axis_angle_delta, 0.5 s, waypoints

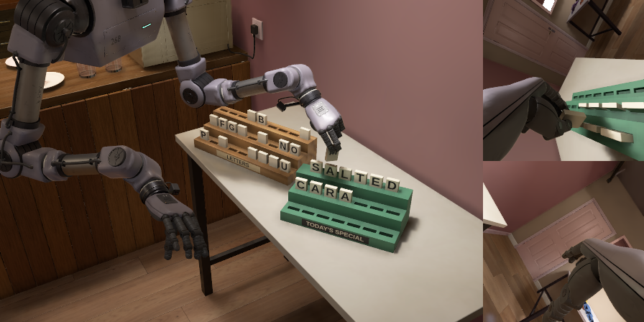R 421 -326 213, 38 -48 -79, 86 -13 49, 96, tips 15 -12 123, 26 105 124, 5 106 125, -16 106 122, -40 102 103. L 540 248 205, 37 20 -91, -67 74 -11, 8, tips 15 -35 124, 21 -58 125, 5 -58 125, -12 -43 56, -28 -41 51. Base. Camera 975 -1012 965, -43 74 -52, 87 48 -4

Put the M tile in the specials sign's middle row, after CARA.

right position: 0.1 0.0 0.0; thumb: 0.0 0.0 0.0
left position: 8.6 -4.9 -3.8; rotation: 0.43 -0.18 -0.88 44.3; gripper: 0.0; thumb: 0.1 -0.9 -0.3; index: 0.0 0.4 -0.2; middle: 0.0 0.4 -0.2; ring: 0.0 0.0 0.0; little: 0.0 0.1 0.0
base: 0.0 0.0 0.0
